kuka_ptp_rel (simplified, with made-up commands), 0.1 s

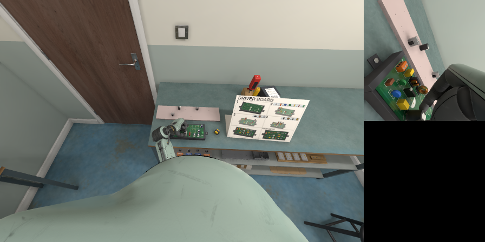R joints -32 -2 102 -43 -74 15, 536 100 66, 11 -55 -83, 99 13 4, 8, tips 19 36 149, 21 72 150, 8 54 76, -13 51 68. Torso joints 752. Base. Camera 98 16 899, 52 12 -84, 23 -97 0

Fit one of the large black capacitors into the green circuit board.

PTP_REL {A1 0.00, A2 -0.03, A3 -0.32, A4 -0.07, A5 0.25, A6 0.25}
GRIP(0.0)
